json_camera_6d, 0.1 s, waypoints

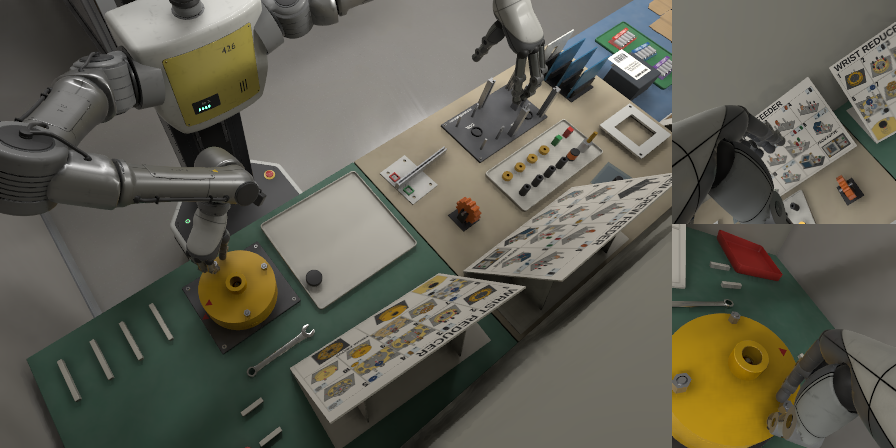R -262 84 1007, -5 46 88, -36 82 -45, 5, tips 16 35 134, 17 66 136, 7 47 80, -11 43 71. L 310 -285 866, -4 46 89, -60 -72 35, 104, tips 9 10 133, 25 -112 135, 7 -113 135, -11 -113 131. Base. Camera 1025, 4 -46 -88
{"right": {"position": [-0.262, 0.084, 1.007], "rotation": [0.930, 0.342, -0.132, -0.364, 0.817, -0.447], "gripper": 0.005, "thumb": [0.016, 0.035, 0.134], "index": [0.017, 0.066, 0.136], "middle": [0.007, 0.047, 0.080], "ring": [-0.011, 0.043, 0.071]}, "left": {"position": [0.310, -0.285, 0.866], "rotation": [-0.799, 0.516, -0.309, -0.599, -0.722, 0.346], "gripper": 0.104, "thumb": [0.009, 0.010, 0.133], "index": [0.025, -0.112, 0.135], "middle": [0.007, -0.113, 0.135], "ring": [-0.011, -0.113, 0.131]}, "base": [0.000, 0.000, 0.000]}

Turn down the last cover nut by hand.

{"right": {"position": [-0.277, 0.077, 1.010], "rotation": [0.930, 0.342, -0.132, -0.364, 0.818, -0.446], "gripper": 0.004, "thumb": [0.016, 0.035, 0.134], "index": [0.017, 0.066, 0.136], "middle": [0.007, 0.047, 0.080], "ring": [-0.011, 0.044, 0.070]}, "left": {"position": [0.309, -0.286, 0.866], "rotation": [-0.799, 0.516, -0.307, -0.600, -0.720, 0.349], "gripper": 0.104, "thumb": [0.009, 0.010, 0.133], "index": [0.025, -0.112, 0.135], "middle": [0.007, -0.113, 0.135], "ring": [-0.011, -0.113, 0.131]}, "base": [0.001, 0.000, 0.000]}
